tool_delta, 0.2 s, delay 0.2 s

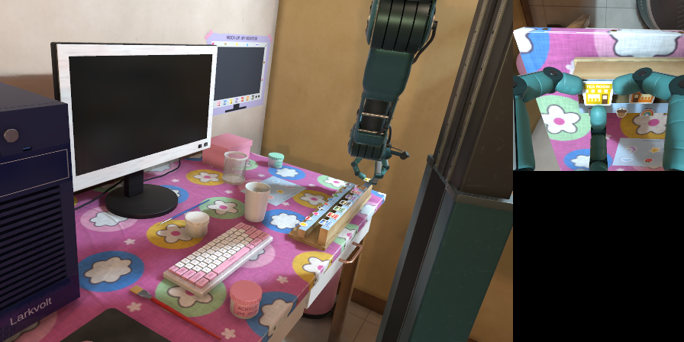R 444 475 1240, 0 100 0, -87 0 -49, 33, tips 0 -26 137, 22 13 137, -20 11 136. Base. Camera 548, 4 36 93, 99 -11 0

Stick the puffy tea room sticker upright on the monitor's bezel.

R500500510501500500485t500502499i497497497m501498499 B500500500
